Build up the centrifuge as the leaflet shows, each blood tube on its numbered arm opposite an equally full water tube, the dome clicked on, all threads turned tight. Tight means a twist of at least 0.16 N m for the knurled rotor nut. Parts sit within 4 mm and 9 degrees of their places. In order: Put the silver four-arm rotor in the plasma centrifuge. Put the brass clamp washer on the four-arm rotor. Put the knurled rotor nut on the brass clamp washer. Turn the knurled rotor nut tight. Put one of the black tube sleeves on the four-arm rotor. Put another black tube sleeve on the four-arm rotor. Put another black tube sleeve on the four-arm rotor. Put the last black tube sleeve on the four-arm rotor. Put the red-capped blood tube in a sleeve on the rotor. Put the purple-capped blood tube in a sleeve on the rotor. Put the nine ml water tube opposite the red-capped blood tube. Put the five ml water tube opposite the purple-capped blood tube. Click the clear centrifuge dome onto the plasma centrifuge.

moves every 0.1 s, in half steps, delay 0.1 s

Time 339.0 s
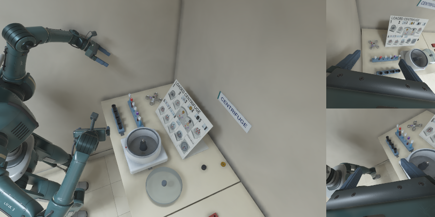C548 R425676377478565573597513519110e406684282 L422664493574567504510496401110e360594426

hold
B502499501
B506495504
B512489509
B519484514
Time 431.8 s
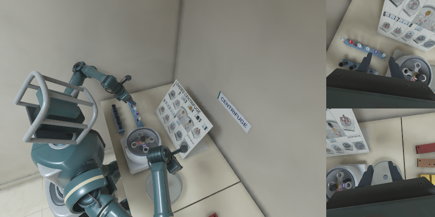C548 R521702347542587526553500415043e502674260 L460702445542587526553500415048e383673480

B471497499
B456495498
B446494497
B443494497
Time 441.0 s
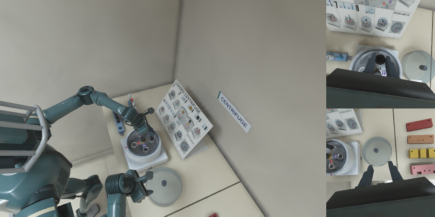C548 R489702321543587526552500414043e469674234 L491716399548587515529500404027e403678432

L500506500
hold
hold
L500508500
L500520500
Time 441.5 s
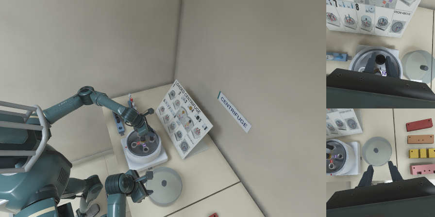C548 R489702321543587526552500414043e469675234 L491716399548587515529500404027e403679432

L500536500
L500544500
L500544500
L500538500
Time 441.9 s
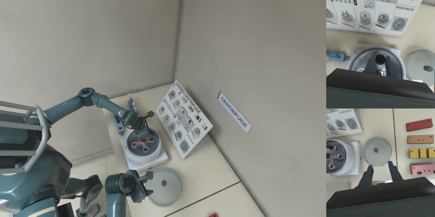C548 R489702321543587526552500414043e469675234 L491724399548587514529500404027e402683433

L500528500
L500516500
L500506500
hold
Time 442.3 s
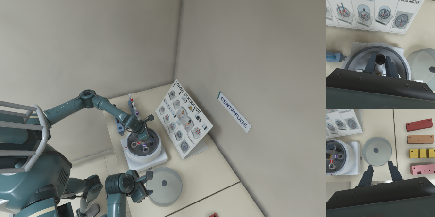C548 R489702321543587526552500414043e469674234 L491729399548587514529500404027e402685433

hold
L500500500500500500512
hold
hold
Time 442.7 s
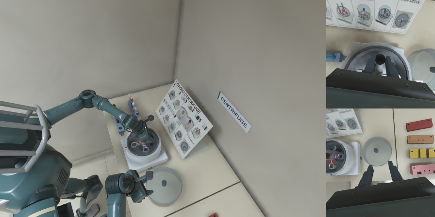C548 R489702321543587526552500414043e469675234 L491730399548587514529500404037e402685433

hold
L500498500
L499490502
L498478503
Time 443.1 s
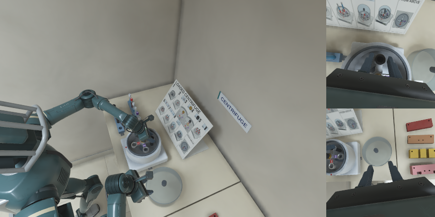C548 R489702321543587526552500414043e469675234 L491729399548587514529500404039e402685433

L489460509e491474511
L480444515500502500500
L466438530500504500500
L450442541499504502500
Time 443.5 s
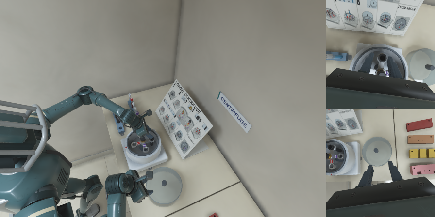C548 R489702321543587526552500414043e469674234 L487718402548586514527500404039e398679437

L439458551499504502500
L432474558499504502500
L426490564499506502500
L423498564501506503500
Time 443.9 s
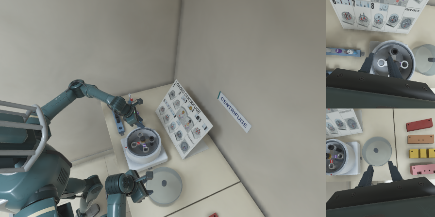C548 R489702321543587526552500414043e469674234 L472712414548587512524500403039e383678447

L422502566501506503500
L424500567499506502500
L422500566499506502500
L422500566499504502500
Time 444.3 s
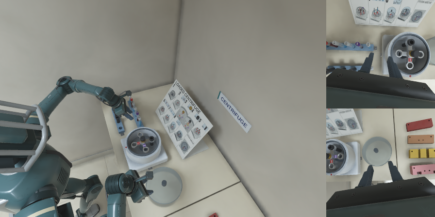C548 R489702321543587526552500414043e469674234 L455712428548587509520500402039e363680454

L426508564501504503500
L430516561501506503500
L438534552
L448554545499504502500
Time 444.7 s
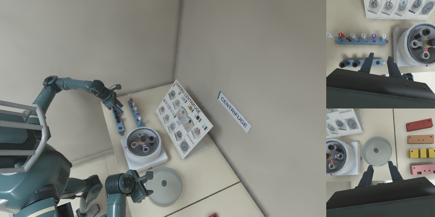C548 R489702321543587526552500414043e469674234 L440715441547588508516500401039e343682456

L459574535
L468582527500502500500
L478576519
L484560513
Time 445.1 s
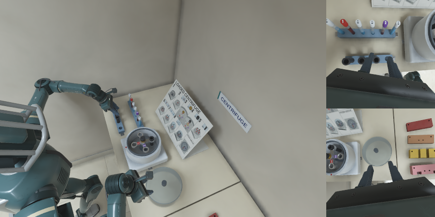C548 R489702321543587526552500414043e469674234 L433731447547588507514500401039e333686454

L492538509
L498518503
L500506500
L498504499
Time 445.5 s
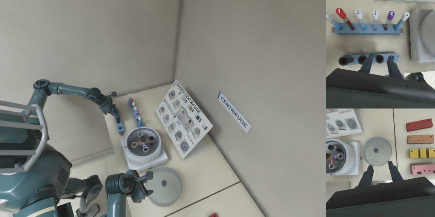C548 R489702321543587526552500414043e469674234 L432737448547588507514500401039e332687454

hold
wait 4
L503500499
hold
L502500501
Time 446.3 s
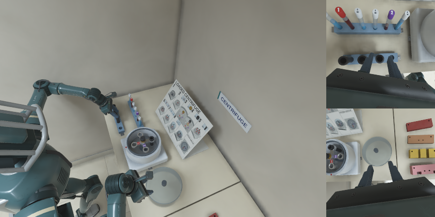C548 R489702321543587526552500414043e469674234 L432737448547588507514500401039e332687454

hold
hold
L498506499e497494501
L498516499
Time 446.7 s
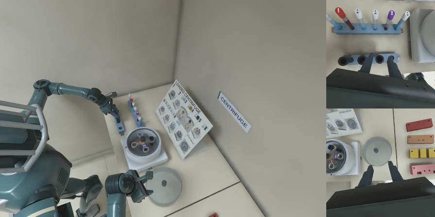C548 R489702321543587526552500414043e469674234 L432738448547588507514500401039e332687454

L498524499
L498532499
L500528500
L500518500
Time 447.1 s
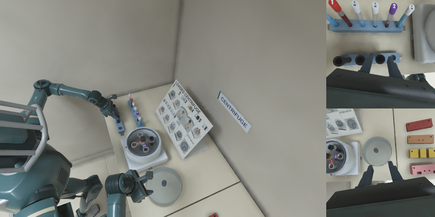C548 R489702321543587526552500414043e469674234 L432743448547588507514500401039e332688454

hold
hold
hold
L500500500500500500461
hold
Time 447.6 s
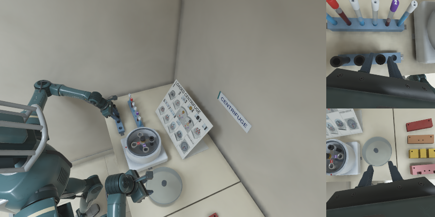C548 R489702321543587526552500414043e469674234 L432744448547588507514500401039e332688454

hold
hold
hold
hold
L500494500
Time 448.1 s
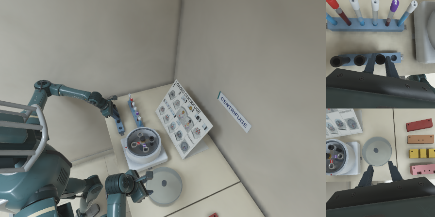C548 R489702321543587526552500414043e469674234 L432744448547588507514500401027e332688454

L500484500
L501468498500502500500
L503448495
L508432488500504500500
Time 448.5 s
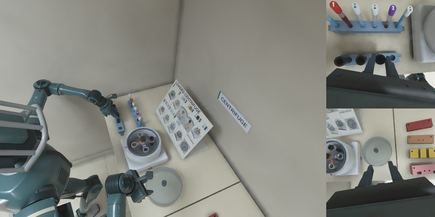C548 R489702321543587526552500414043e469674234 L432738448547588506514500401027e332687454

L517418478500510500500
L528414466500514500500
L536412457500518500500e549476509
L538412451500520500500e560472504
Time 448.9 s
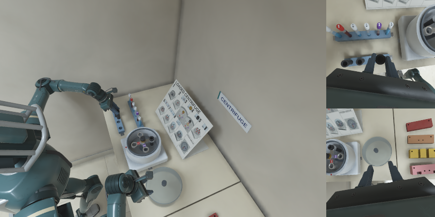C548 R489702321543587526552500414043e469674234 L437720441547588502504500400027e339683455

Re500502500 L540410447500520500500e563470504
L541416446500522500500
L545426444500524500500
L550446437500526500500
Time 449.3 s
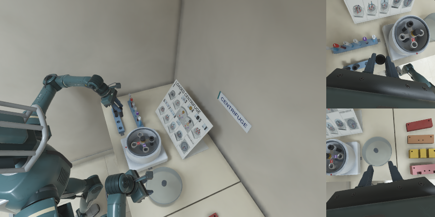C548 R489702321543587526552500414043e469675234 L446702430547588495488500401027e353677455

L555464429500528500500
L560482422500530500500
L562494419498532499500
L563500417498534499500
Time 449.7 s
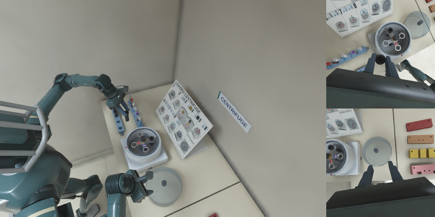C548 R489702321543587526552500414043e469674234 L459697413544588484466500406027e371674452

L563500417500534500500
L563500417500534500500e583490459
L563500417499534497500
L559504419499532497500
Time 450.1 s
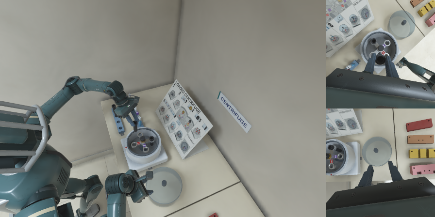C548 R489702321543587526552500414043e469674234 L472697395538588473443500418027e388673443

L555510426500530500500
L546524439500524500500
L533542457498518499500
L518554476499510497500
